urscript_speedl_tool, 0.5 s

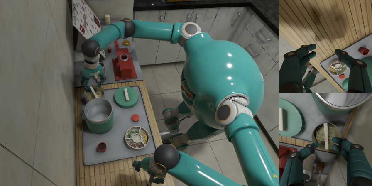R -162 750 577, -4 100 -4, -85 -5 -52, 36, tips 0 -27 146, 12 25 147, -12 25 147. L 89 761 181, -13 99 5, -92 -14 36, 49, tips 0 34 146, 12 -33 146, -12 -33 146. Base. Camera 869, 7 80 59, 100 -8 0

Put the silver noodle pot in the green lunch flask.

speedl(in_tool([0.000, 0.000, 0.000, 0.00, 0.00, 0.00]), a=5) # right
rq_move(182) # right
set_thumb([0.000, 0.000, 0.000]) # right
set_index([0.000, 0.000, 0.000]) # right
set_middle([0.000, 0.000, 0.000]) # right
speedl(in_tool([-0.085, 0.056, 0.037, 0.04, -0.14, 0.27]), a=5) # left
rq_move(155) # left
set_thumb([0.000, 0.000, 0.000]) # left
set_index([0.000, 0.000, 0.000]) # left
set_middle([0.000, 0.000, 0.000]) # left
set_base([0.000, 0.000, 0.000])
